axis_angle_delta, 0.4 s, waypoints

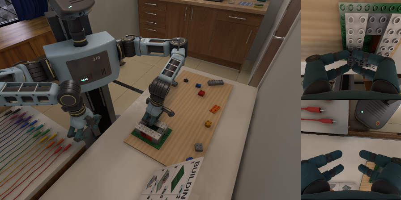R 385 -133 876, 0 0 -100, -50 86 0, 32, tips 19 -24 109, 19 24 109, -19 24 109, -19 -24 109. L 430 157 817, -16 -7 -98, 40 -92 0, 4, tips 19 10 109, 19 -10 109, -19 -10 109, -19 10 109. Base. Camera 870 -124 1451, -61 38 -69, 54 84 -2

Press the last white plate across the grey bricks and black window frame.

right position: 0.0 0.0 0.0; gripper: 3.2; thumb: 0.0 0.0 0.0; index: 0.0 0.0 0.0; middle: 0.0 0.0 0.0; ring: 0.0 0.0 0.0
left position: -0.1 0.0 -1.3; gripper: 0.5; thumb: 0.0 0.0 0.0; index: 0.0 0.0 0.1; middle: 0.0 -0.1 0.1; ring: 0.0 0.1 0.1
base: 0.0 0.0 0.0
